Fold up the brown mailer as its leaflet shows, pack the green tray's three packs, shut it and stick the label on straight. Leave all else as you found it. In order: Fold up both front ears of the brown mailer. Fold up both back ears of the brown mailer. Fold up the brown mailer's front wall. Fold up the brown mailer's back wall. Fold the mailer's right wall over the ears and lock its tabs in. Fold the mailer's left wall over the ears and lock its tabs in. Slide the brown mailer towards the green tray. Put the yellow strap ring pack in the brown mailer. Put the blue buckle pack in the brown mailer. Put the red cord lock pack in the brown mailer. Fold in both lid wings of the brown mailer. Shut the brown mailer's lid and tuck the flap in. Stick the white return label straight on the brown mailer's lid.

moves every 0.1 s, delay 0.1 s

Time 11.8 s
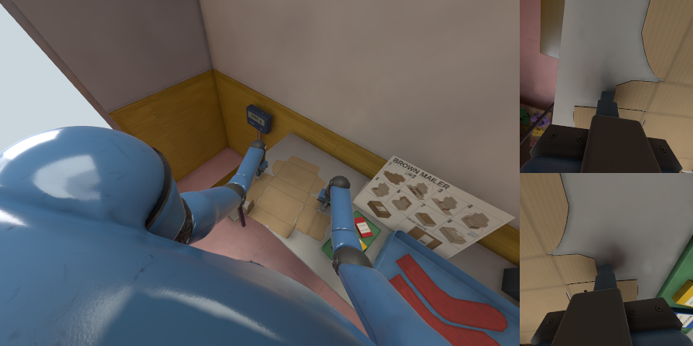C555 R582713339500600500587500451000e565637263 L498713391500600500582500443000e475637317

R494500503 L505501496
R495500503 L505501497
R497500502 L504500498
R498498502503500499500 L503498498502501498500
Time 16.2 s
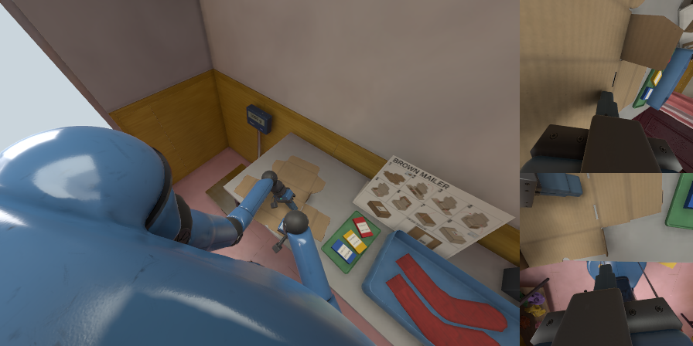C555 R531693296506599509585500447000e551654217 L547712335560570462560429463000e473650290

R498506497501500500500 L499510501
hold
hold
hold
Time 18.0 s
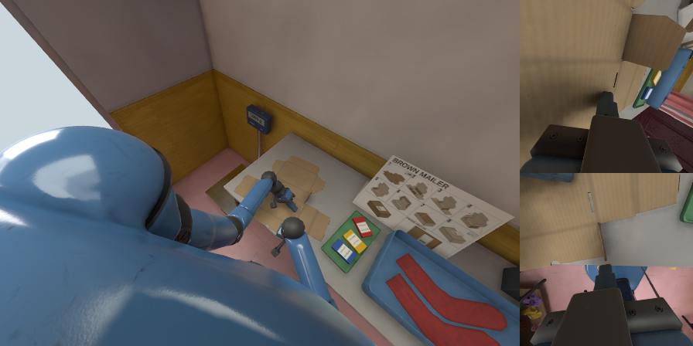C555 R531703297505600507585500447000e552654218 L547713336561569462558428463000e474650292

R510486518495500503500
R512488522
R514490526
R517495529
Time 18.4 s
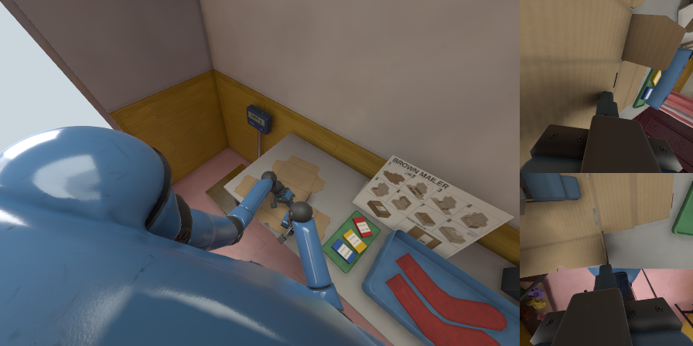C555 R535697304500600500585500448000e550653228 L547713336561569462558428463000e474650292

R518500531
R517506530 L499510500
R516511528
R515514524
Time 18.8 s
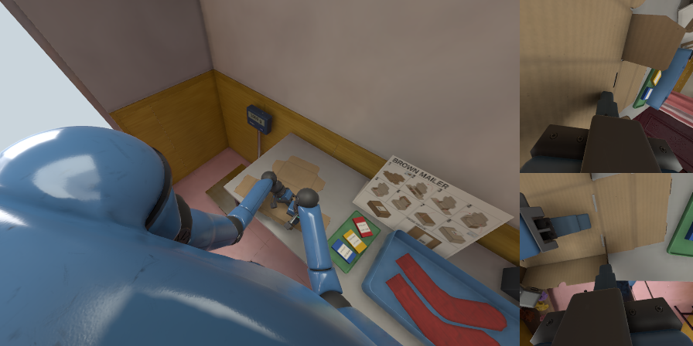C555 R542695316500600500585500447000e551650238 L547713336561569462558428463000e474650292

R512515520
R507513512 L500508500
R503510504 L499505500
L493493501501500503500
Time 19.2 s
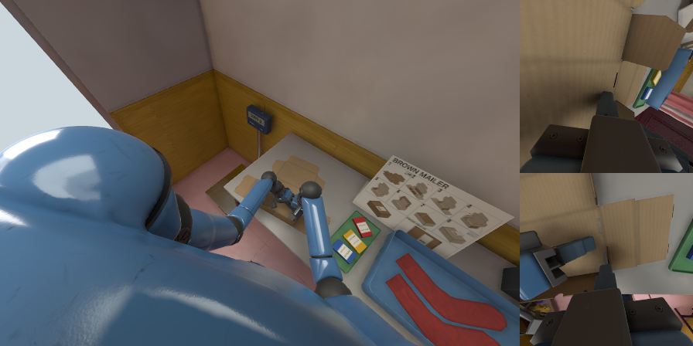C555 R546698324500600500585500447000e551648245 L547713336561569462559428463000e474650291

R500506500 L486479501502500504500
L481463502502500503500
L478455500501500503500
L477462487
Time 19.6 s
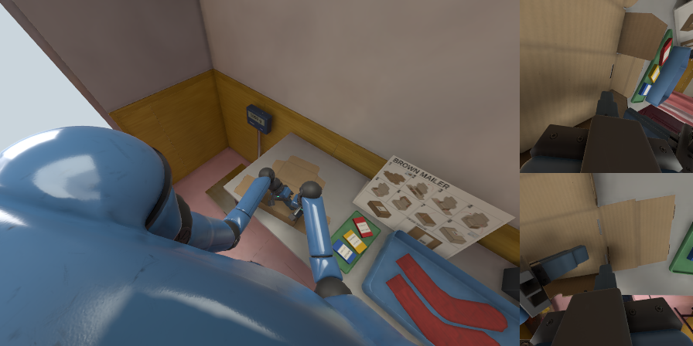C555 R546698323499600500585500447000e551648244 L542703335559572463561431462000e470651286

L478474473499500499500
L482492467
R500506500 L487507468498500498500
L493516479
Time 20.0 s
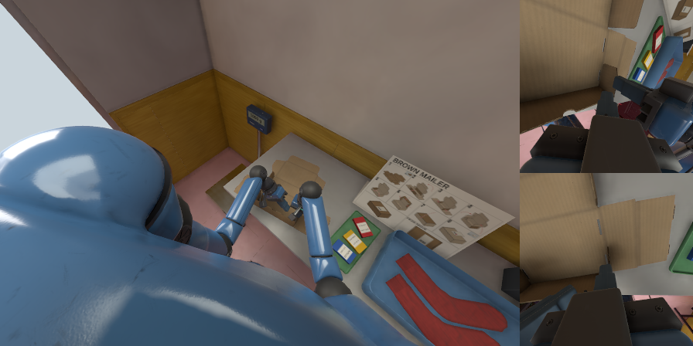C555 R546699323500600500585500447000e551648244 L532692326559572464562431462000e464654275

L498519493499500499500
L500515500
R501505501 L500514500
R503496504
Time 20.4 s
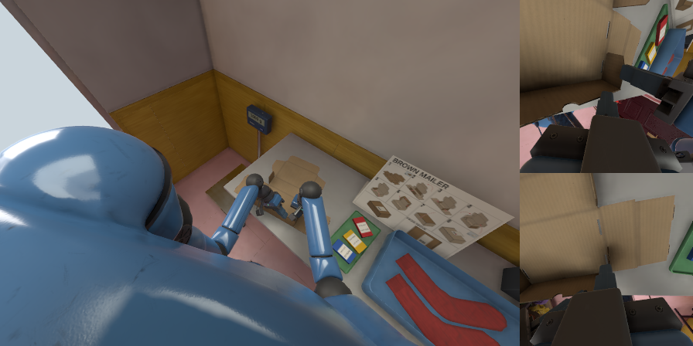C555 R547699324500600500585500447000e552648245 L531696321561570463559429463000e462654271

R508486511500498499500
R519482525501485496500
R528486536501470493500
R531493542502460491500
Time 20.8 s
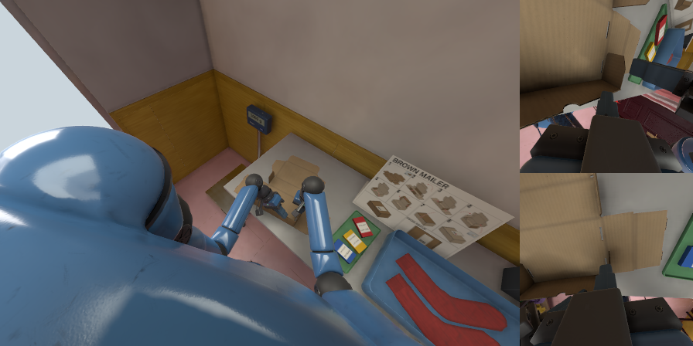C555 R550694329502600501590498456000e552646250 L530696321562569463559428463000e462654271

R529498542502454489500
R525499538503451488500
R520499536503450488500
R518500534503451489500
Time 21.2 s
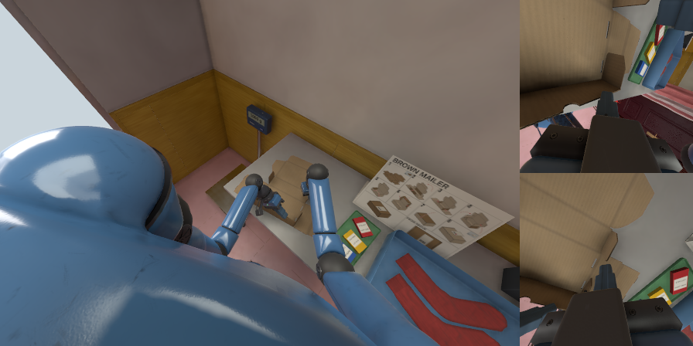C555 R563691345514598510597484520000e554640260 L530696321562569462558428463000e462654270

R517501532503455489500
R515504530502464491500
R512508526501474494500
R509510520501485497500
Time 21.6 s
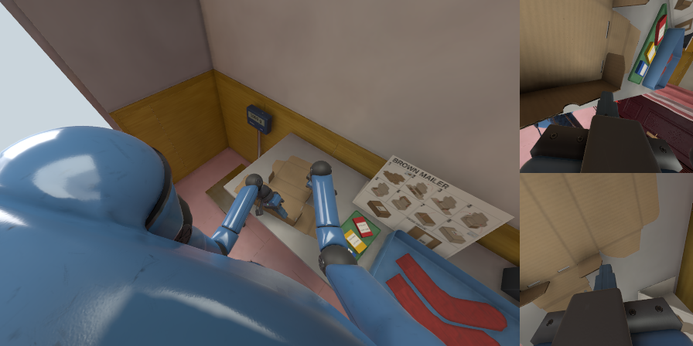C555 R570691359518595524561470573000e556637266 L530696321562569463558428463000e462654271

R506510513
R503506507
R501503503
hold
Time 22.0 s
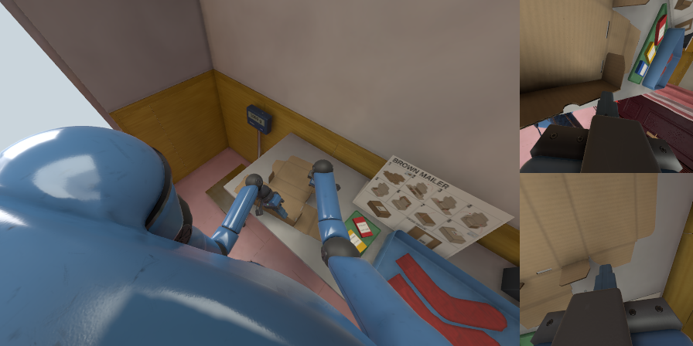C555 R573695364517595527550468580000e557634269 L530696321562569462558428463000e462654270

hold
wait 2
R501503502
hold
hold
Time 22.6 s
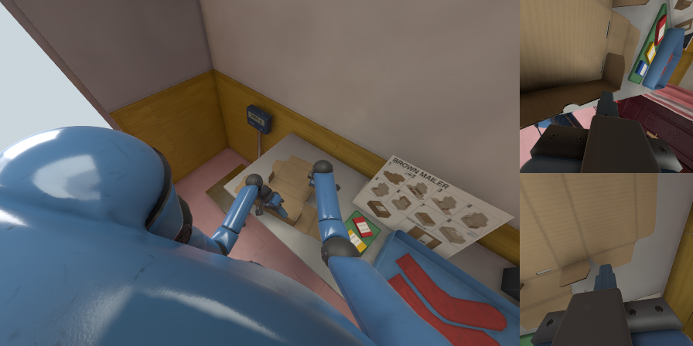C555 R573695364517595528550468580000e557634269 L530696321562569463558428463000e462654271

hold
R499512499
R499521497500499500500
R499522497
R499516498
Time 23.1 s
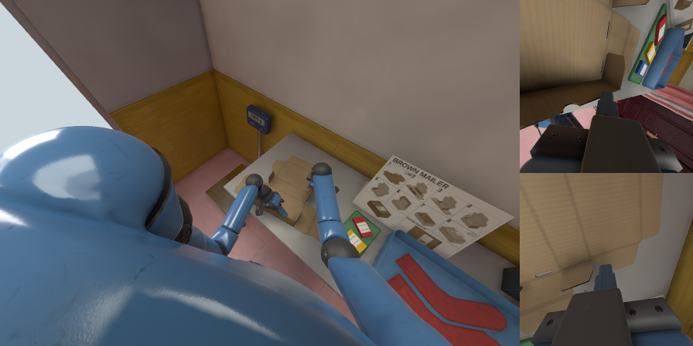C555 R572699364517595528550467580000e557634269 L531696321562569463558428463000e462654271

R495505493
R492493489
R491488488
R491488487
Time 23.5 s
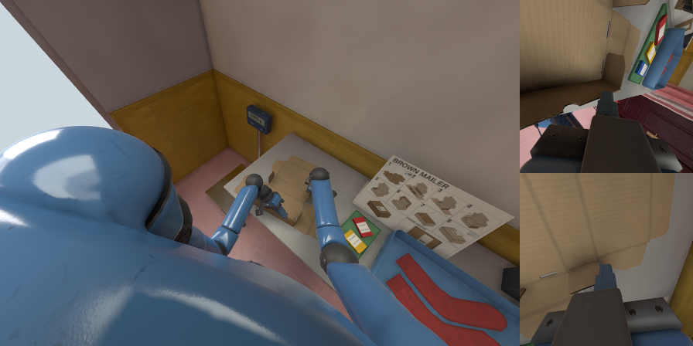C555 R570701360517594528549467581000e556637265 L530696321562569462558428463000e462654270

R489490483
R486491479
R483495475
R482500473
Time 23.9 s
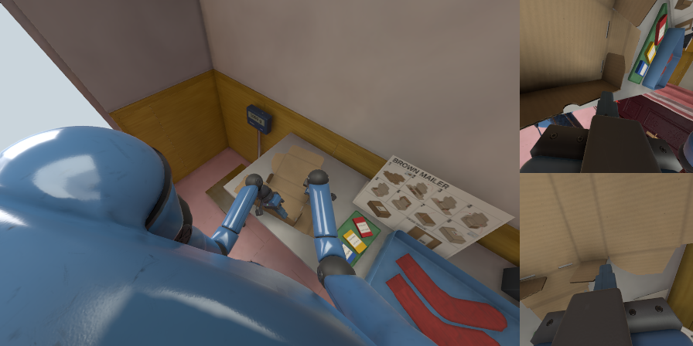C555 R565695353517594529549466580000e554643256 L530696321561569462558428463000e462654270

R483507474
R485512476
R487513481
R491512486497500501540
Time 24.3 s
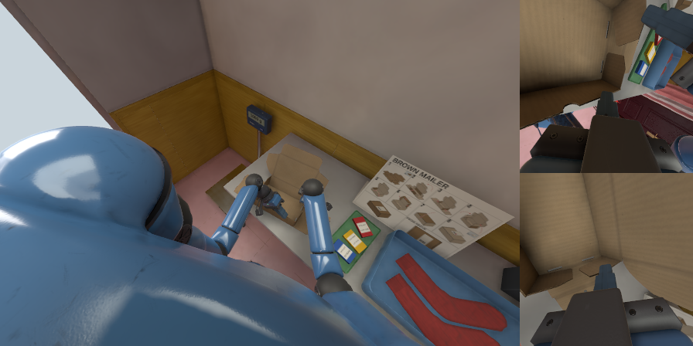C555 R558695342517594529549466580000e552648246 L531696321562569463558428463000e462654271

R494509489492500504540
R497507489487500508540
R497504490484500510540
R495502491484500510540
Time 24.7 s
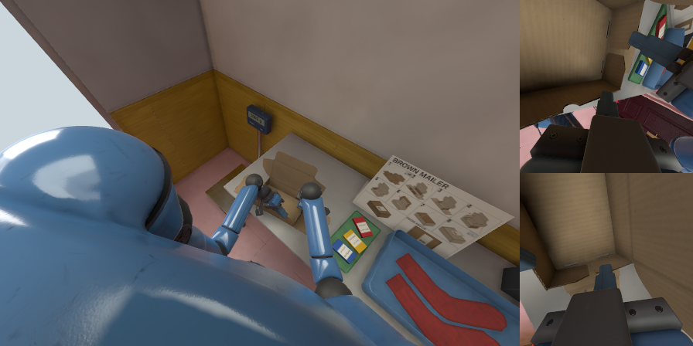C555 R555698336512597519551477583003e552648245 L531696321562569463558428463000e462654271

R495502492487500508531
R496503492491500505500
R497505494
R497507495
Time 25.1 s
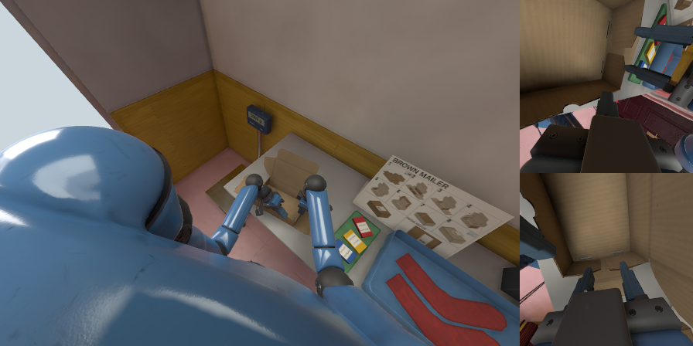C555 R552697331501600502552498585049e553645251 L531696321562569463558428463000e462654271

R498508497
R500508499 L500511500500500503540
R501507501 L497503503500500503540
L492493508502500505540
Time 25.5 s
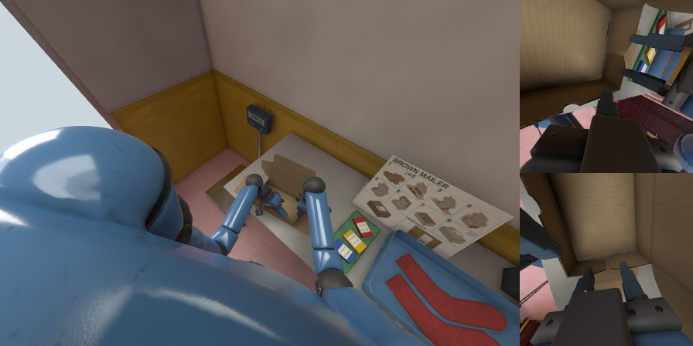C555 R551698330501600502552498585048e553646250 L531696321562569463558428463000e462654271

R501507501 L481487523507499511540
L472484538512499517540
L467489549516499522538
R501507501499500501500 L464495555519498526500
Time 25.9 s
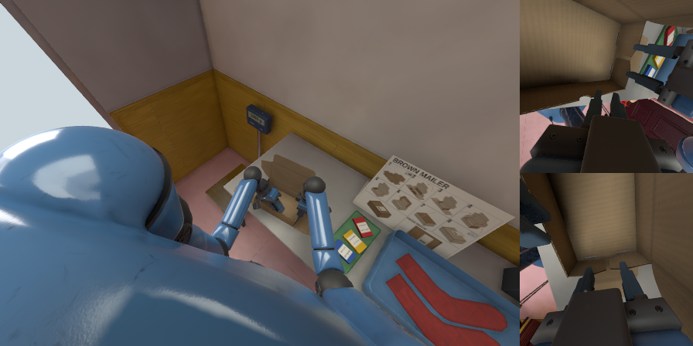C555 R551698329501600501552499585048e552646249 L523691329551581471568441457026e463654273

L463497558521498528500
L464501556520499527500
L472518542515499520500
L483536526510499512500
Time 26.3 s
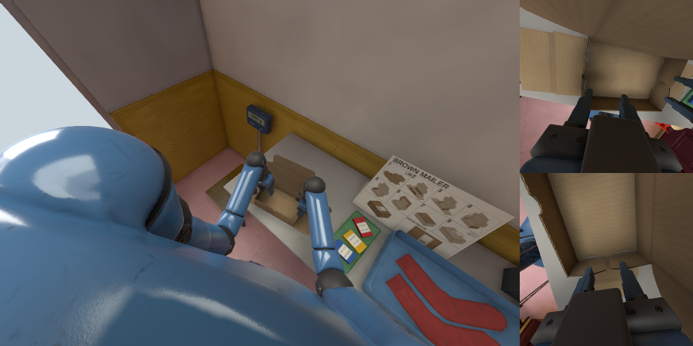C555 R551698329500600501552499585048e552646249 L507690353516599498584485448050e467652283

L492542513505500506500
L498537505
L500527502501500501500
L501517501501500501480
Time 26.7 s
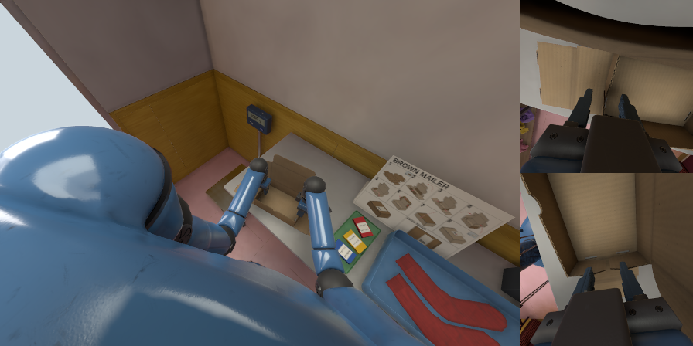C555 R551698329500600501552499585048e553646249 L502705360505600507585499448050e467652283

L502508500
L503503499500500500460
L504501499500500500460
L504501499500500500460
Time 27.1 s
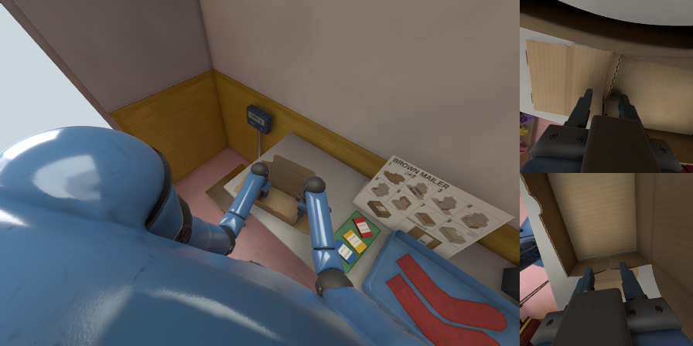C555 R551698329500600501552500585048e553646249 L503710359504600508585500448050e467653282

L502501500499500500461
hold
L501500501500500500500
hold
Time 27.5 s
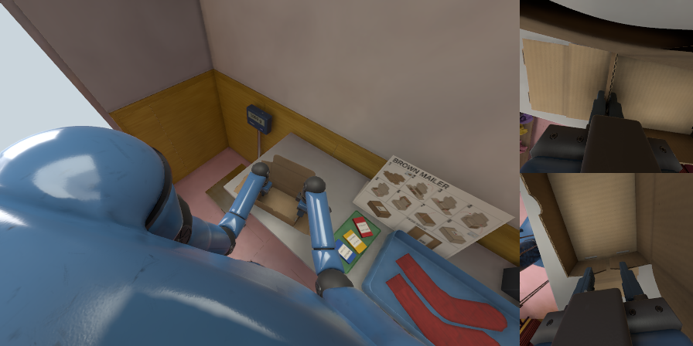C555 R551698329500600501552500585048e553646249 L504710359504600507585500448007e468652282

hold
L500501501
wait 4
L501501501
hold
L501501502
hold
hold
L500501501500500500510
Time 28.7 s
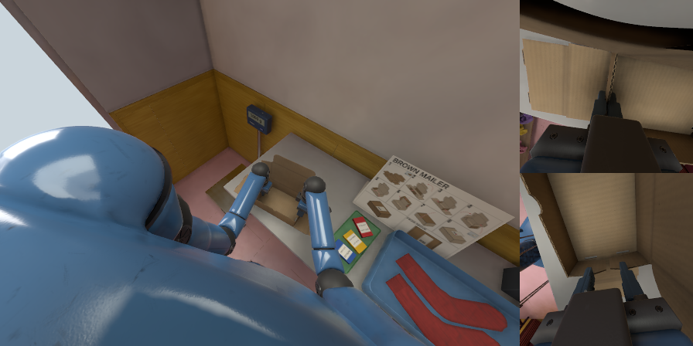C555 R551698329500600501552499585048e553646250 L504710359504600507585500447007e468652282

hold
L501501501
hold
hold
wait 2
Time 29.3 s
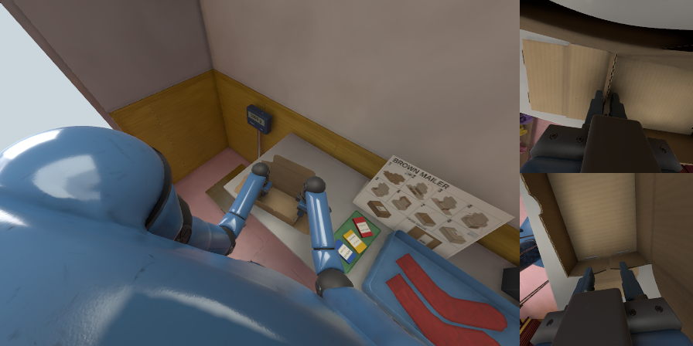C555 R551698329500600501552500585048e553646249 L504710359504600508585500448017e468653282

hold
L500501502
L499501504
L500501504500501500500
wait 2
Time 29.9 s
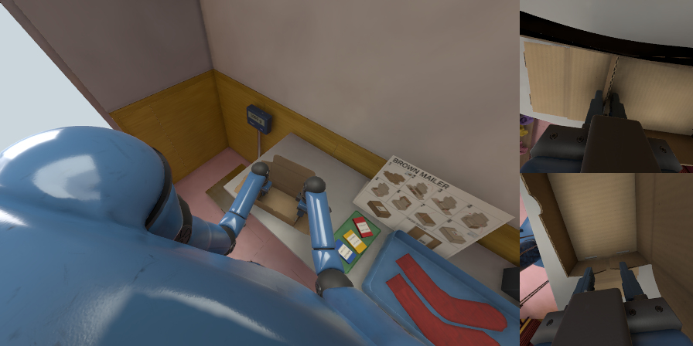C555 R551698329500600501552500585048e553646249 L503710360505600508585500447017e468652283

L500500501500500500483
hold
hold
hold
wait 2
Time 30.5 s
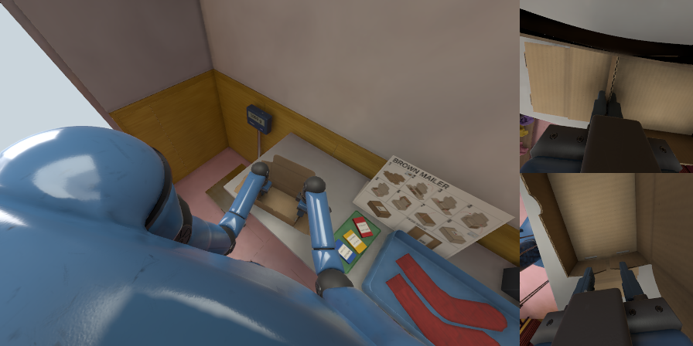C555 R551698329500600501552500585048e553646249 L503710360505600508585500447007e468652283

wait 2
R502495502500502501500
R504484501500507502460
R516479494501520506460
R529481483502533511460 L500501500
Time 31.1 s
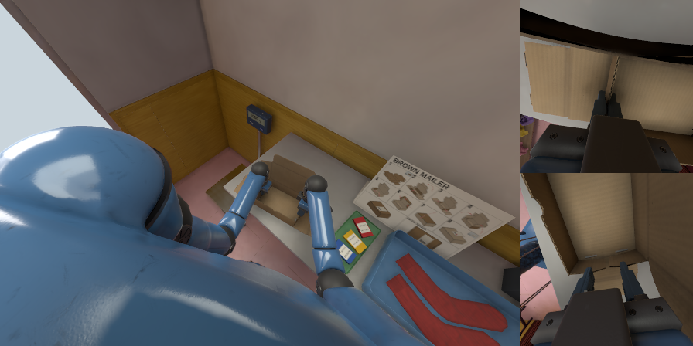C555 R552695329499600501556500583049e553646249 L503709359505600508585500447007e467652282

R538488476503541514460 L500501500499500499500
R542495476504545515471 L500501500497500497500
R542502480504546516500 L499501500496500495500
R541507483503546516500 L499501501496500493500
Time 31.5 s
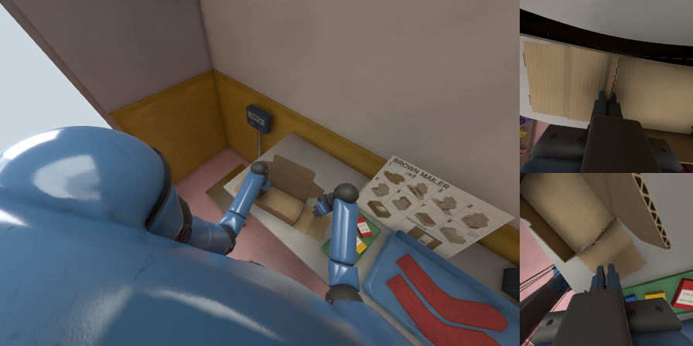C555 R567689320482598511592512538000e559650238 L503709360507600506585497447007e467652283

R540510485503546515500 L499501501495500492500
R537513487503543514500 L498501501495500492500
R524522494504531513500 L499501501496500493500
R509531500504518512500 L500501500497500495500
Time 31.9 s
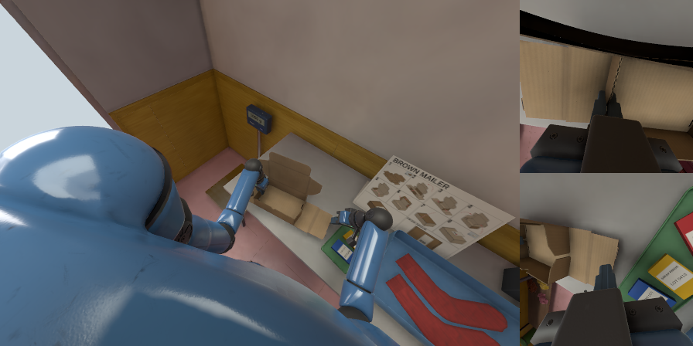C555 R584693313474591532590535474000e561653226 L503709360517598499584485447007e466652285

R498530503504508509500 L500501500498500497500
R493523505503501506500
R487516508504498506500
R483510511505498507500 L500501500500500500500
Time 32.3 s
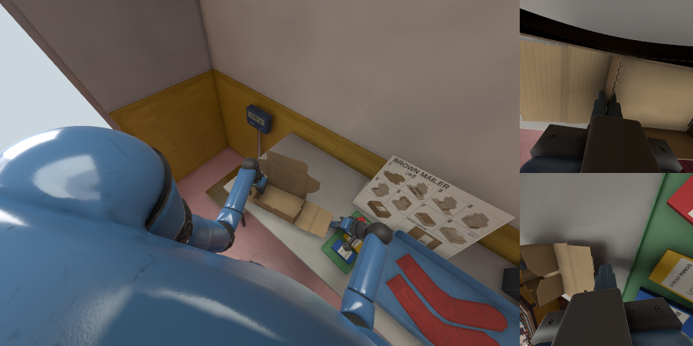C555 R585706314467585542579549462000e560653223 L502709360522598497583480448007e466652286

R487504509504499505500 L500501500501500503500
R492498505502499503500 L501502499503500505500
R492487504501499504500 L502502498505500507500
R489477506501498505500 L502502498505500509500
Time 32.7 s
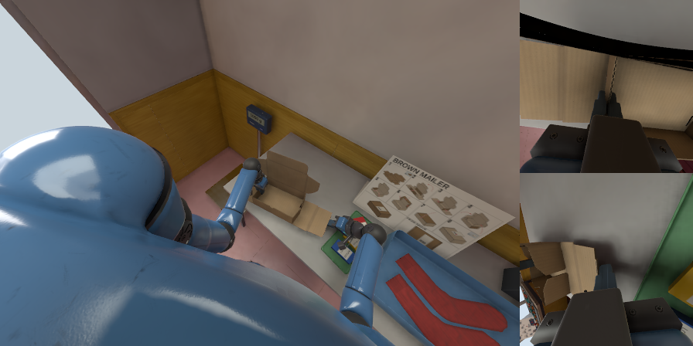C555 R580708317460579545575557467000e561653224 L502709360518598499584484448007e466652285

R485471509501498505500 L502502499505500508500
R482472511500499504530 L502502499505500507500
R483482512499500503500 L501506499
R484494512499500502540 L501510499
